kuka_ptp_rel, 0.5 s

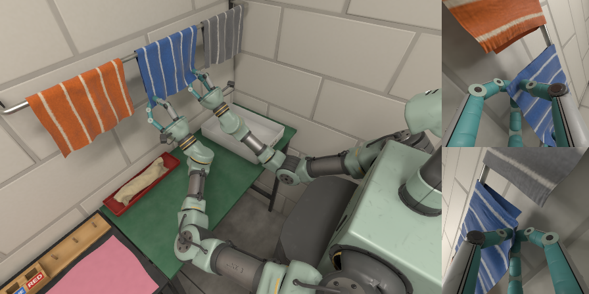R joints 42 -3 -7 81 -139 -12 -37, 740 -159 1194, 76 1 65, 65 1 -76, 1, tips 0 -12 143, 6 4 141, -5 3 141. L joints 61 9 -64 75 -57 -68 -56, 727 36 1186, 77 1 64, -64 0 77, 12, tips 0 16 144, 11 -6 143, -12 -7 143. Torso joints 347. Base. Camera 152 390 1625, 45 -53 -72, -78 -63 -3

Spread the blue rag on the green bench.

R: PTP_REL {A1 -0.08, A2 -0.04, A3 0.08, A4 0.19, A5 -0.03, A6 0.16, A7 -0.11}
R: GRIP(0.0)
R: SET_thumb({thumb_x 0.0, thumb_y 4.1, thumb_z -0.5})
R: SET_index({index_x -3.6, index_y -2.4, index_z -0.7})
R: SET_middle({middle_x 3.7, middle_y -2.1, middle_z -1.3})
L: PTP_REL {A1 0.01, A2 0.08, A3 -0.04, A4 0.25, A5 0.29, A6 -0.01, A7 -0.69}
L: GRIP(15.9)
L: SET_thumb({thumb_x 0.0, thumb_y -25.5, thumb_z -13.7})
L: SET_index({index_x -29.7, index_y 16.7, index_z -21.6})
L: SET_middle({middle_x 29.4, middle_y 16.5, middle_z -21.4})
